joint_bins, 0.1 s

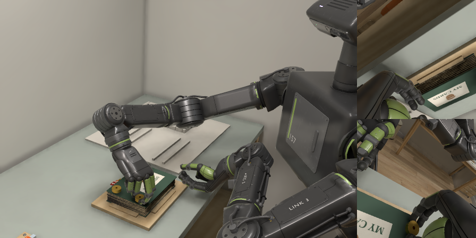R joints 65 18 -52 65 95 -102 -87, 494 -74 915, 1 5 -100, -64 76 3, 18, tips 15 32 124, 23 66 125, 6 64 125, -9 40 59, -21 40 53. L joints 60 6 -97 124 8 -86 -95, 359 -142 938, 82 -57 0, 6 10 99, 14, tips 15 -32 124, 24 -61 125, 6 -61 125, -10 -40 66, -22 -40 59. Torso joints 412. Base. Camera 567 738 1528, -18 -89 -42, -98 17 7

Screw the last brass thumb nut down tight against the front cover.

127 129 129 130 128 129 130 9 128 129 127 128 128 128 128 128 128 127 129 127 128 128 128 128 128 128 128 128 128 128 38 128 128 128 128 128 128 128 128 128 128 128 128 128 128 128 128 128 128 128
